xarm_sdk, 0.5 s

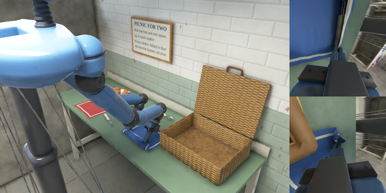R 454 -88 862, -57 0 -82, -82 0 57, 2. L 455 85 862, -57 0 -82, -82 1 57, 5. Base. Camera -274 -946 1772, 57 67 -47, 75 -66 -3
right.set_servo_cartesian([453.8, -87.7, 861.8, 145.0, -0.1, -90.2])
right.set_gripper_position(17)
left.set_servo_cartesian([454.7, 84.9, 862.4, 144.9, -0.1, -90.4])
left.set_gripper_position(46)
base.move(0.0, 0.0, 0.0)

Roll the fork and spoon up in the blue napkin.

right.set_servo_cartesian([453.6, -88.5, 861.6, 144.9, -0.1, -90.2])
right.set_gripper_position(125)
left.set_servo_cartesian([454.9, 84.9, 862.1, 144.9, -0.1, -90.4])
left.set_gripper_position(181)
base.move(0.0, -0.1, 0.0)
